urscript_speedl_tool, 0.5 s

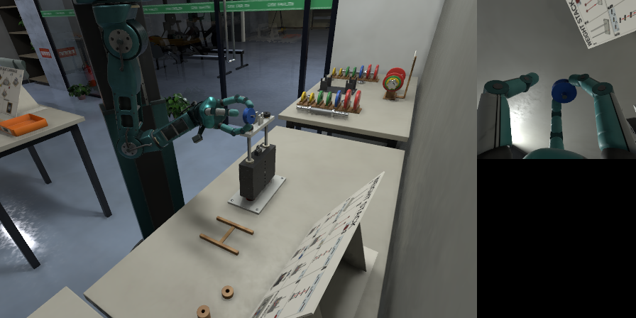R 1 266 678, 82 -14 -56, 56 43 71, 54, tips 0 -42 152, 28 16 155, -27 16 155. Base. Camera 636, -2 51 86, 100 4 0

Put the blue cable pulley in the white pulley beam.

speedl(in_tool([-0.094, 0.117, -0.037, -0.21, 0.12, -1.18]), a=5)
rq_move(188)
set_thumb([0.000, 0.000, 0.000])
set_index([0.000, 0.000, 0.000])
set_middle([0.000, 0.000, 0.000])
set_base([0.000, 0.000, 0.000])
